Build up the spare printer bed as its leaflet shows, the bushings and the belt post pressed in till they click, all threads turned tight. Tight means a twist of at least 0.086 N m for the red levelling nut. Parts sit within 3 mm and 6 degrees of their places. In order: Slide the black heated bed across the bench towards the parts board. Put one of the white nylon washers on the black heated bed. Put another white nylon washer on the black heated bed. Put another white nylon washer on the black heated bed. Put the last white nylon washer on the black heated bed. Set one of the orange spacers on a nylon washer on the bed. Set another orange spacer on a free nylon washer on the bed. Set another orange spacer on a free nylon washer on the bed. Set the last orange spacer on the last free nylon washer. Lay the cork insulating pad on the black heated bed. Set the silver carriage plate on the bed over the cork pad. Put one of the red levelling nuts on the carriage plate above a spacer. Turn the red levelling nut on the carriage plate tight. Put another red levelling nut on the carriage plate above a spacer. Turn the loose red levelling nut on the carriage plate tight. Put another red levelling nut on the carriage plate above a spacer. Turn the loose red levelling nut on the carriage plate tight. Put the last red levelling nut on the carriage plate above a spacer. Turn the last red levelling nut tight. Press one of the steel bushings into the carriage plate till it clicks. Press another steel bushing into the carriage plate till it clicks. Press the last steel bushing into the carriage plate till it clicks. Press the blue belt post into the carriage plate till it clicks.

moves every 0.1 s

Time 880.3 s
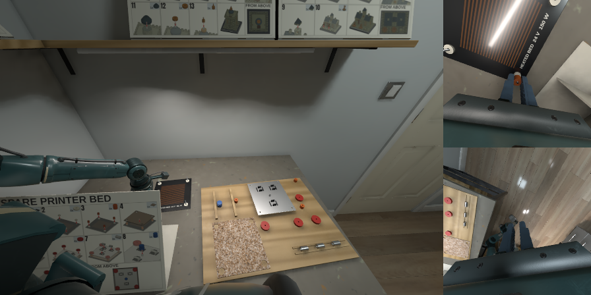C535 R632578249500600500566500425012e625543176 L426641340500600500532500405014e385545294

Le503497505
L500502501
hold
hold
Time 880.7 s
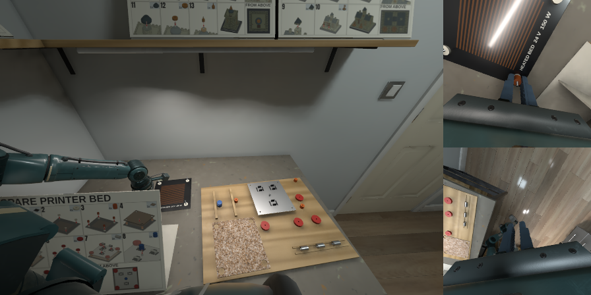C535 R632578249500600500566500425012e625543176 L426643341500600500532500405014e386544295

L500501500500500500513
hold
L500500500
hold
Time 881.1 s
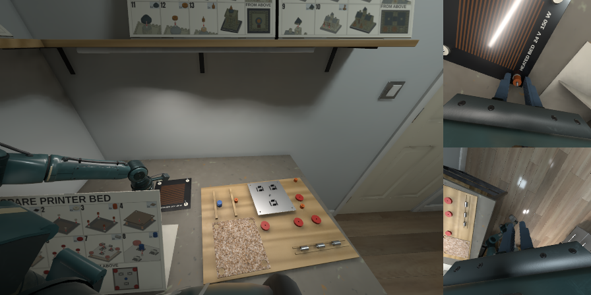C535 R632578249500600500566500425012e625543176 L426643340500600500532500405027e386544295

hold
hold
L500485500
L501470500500501500500
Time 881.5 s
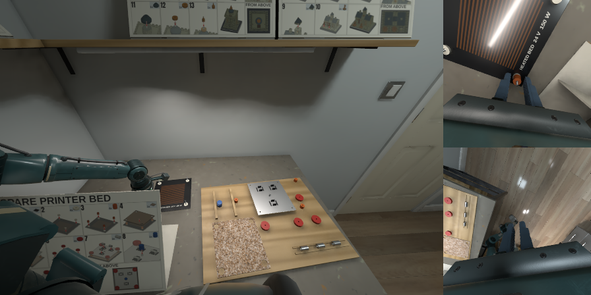C535 R632578249500600500566500425012e625543176 L426640340500600500532500405027e385543294

L507470500500506500500
L512479501500512500500
L516489502500516500500
L517495502500518500500
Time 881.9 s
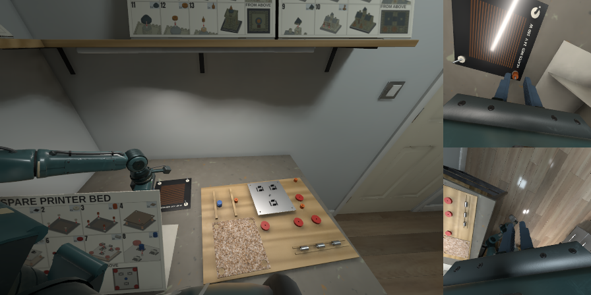C535 R632578249500600500566500425012e625543176 L431631341500600500518500402027e384542293

L518498501500520500500
L518498501500520500500
L518498502500519500500
L518499502500519500500
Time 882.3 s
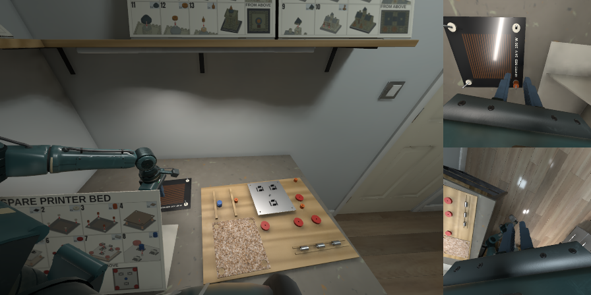C535 R632578249500600500566500425012e625543176 L438630342500600500489500401027e387542297

L519499502500519500500
L519499501500519500500
L518499502499519500500
L518499502499519499500e511496513
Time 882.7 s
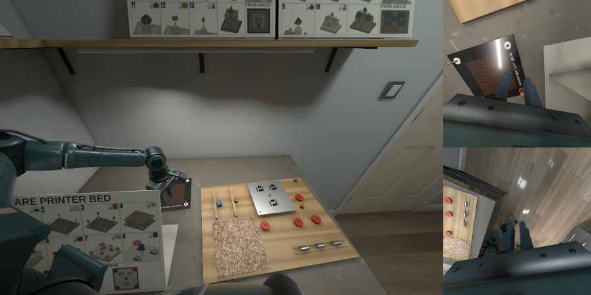C535 R632578249500600500566500425012e625543176 L445629342500600500465500406027e392542303

L518498502500519499500
L519498501500520500500
L518499501500519500500
L518500502500519500500
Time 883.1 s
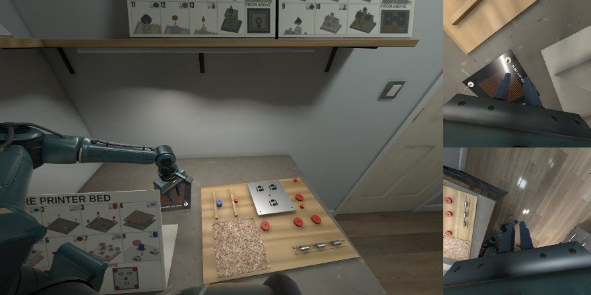C535 R632578249500600500566500425012e625543176 L454628343500600500437500423027e397541308

L519499502500519500500
L519499502500519500500
L518500502500519499500
L518500502500519499500
